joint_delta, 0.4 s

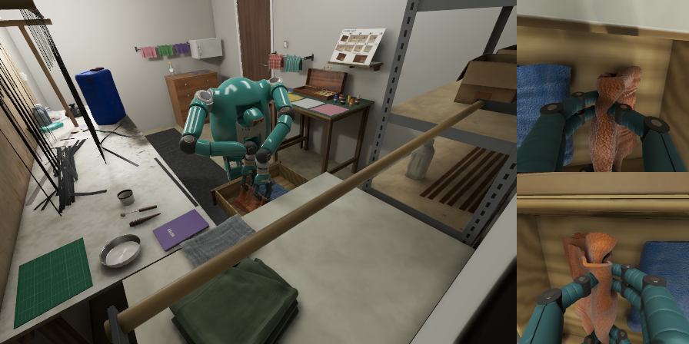R joints 63 46 -75 111 -122 88 155, 381 -159 781, 8 -15 -99, -23 96 -16, 7, tips 0 -12 143, 12 12 145, -12 12 145. L joints 89 1 -93 46 -90 59 -18, 499 -135 782, 12 -12 -99, 13 -98 14, 7, tips 0 12 143, 12 -12 145, -12 -13 145. Torso joints 486. Base. Camera 1335 -553 1554, -76 36 -54, 46 88 -5

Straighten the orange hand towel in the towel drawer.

R503509506508508504498493t500518491i500486494m500486494 L507496503494504511498493t500482491i500515493m500516493 B500500500
